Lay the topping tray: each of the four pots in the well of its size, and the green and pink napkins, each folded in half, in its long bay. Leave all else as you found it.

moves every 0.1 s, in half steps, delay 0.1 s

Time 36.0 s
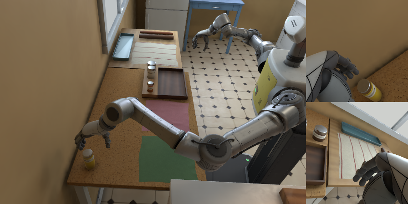C540 R586669599500600500418500558054t513516634i525585635m506586635r489586632e681656619 L446679396500600500600500496085t510500634i525399636m506399635r489397631e552647364

L503496500500500500500
L504496499
hold
hold
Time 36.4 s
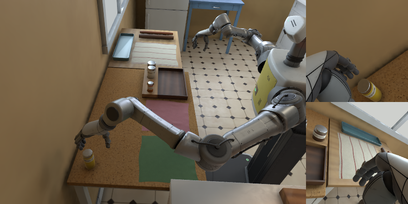C540 R586669599500600500418500558054t513516634i525585635m506586635r489586632e681656619 L446679396500600500600500496085t510500634i525399636m506399635r489397631e552647363

hold
L486500500
L470502502
L459512502
L458524503500498500500
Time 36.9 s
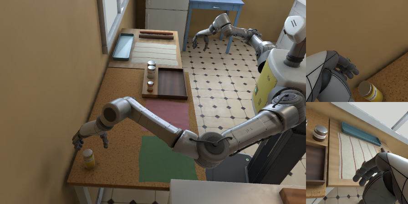C540 R586669599500600500418500558054t513516634i525585635m506586635r489586632e681656619 L442679396500600500600500496085t510500634i525399636m506399635r489397631e550647367

L470528502
L486524500
L497512497
hold
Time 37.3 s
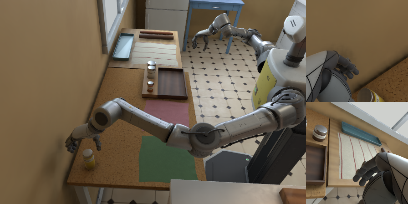C540 R586669599500600500418500558054t513516634i525585635m506586635r489586632e681656619 L435685397501600500600499496085t510500634i525399636m506399635r489397631e546647377

hold
hold
L503520500t500499500i500501500m500502500r500502500
L503544500t501495500i500505500m500505500r500505500
